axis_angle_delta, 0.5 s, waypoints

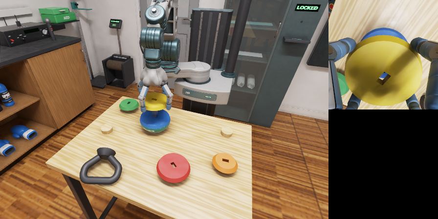R 397 -107 145, 0 0 -100, 98 -22 0, 128, tips 0 -73 157, 73 0 158, 0 74 158, -73 0 158. Base. Camera 982 180 558, -76 -31 -58, -38 92 0

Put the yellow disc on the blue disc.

position: 0.1 0.1 -2.2; rotation: -0.52 -0.68 0.51 0.1; gripper: 11.3; thumb: 0.0 3.2 -0.2; index: -4.7 0.0 -0.5; middle: 0.0 -4.8 -0.5; ring: 4.7 0.0 -0.5
base: 0.0 0.0 0.0
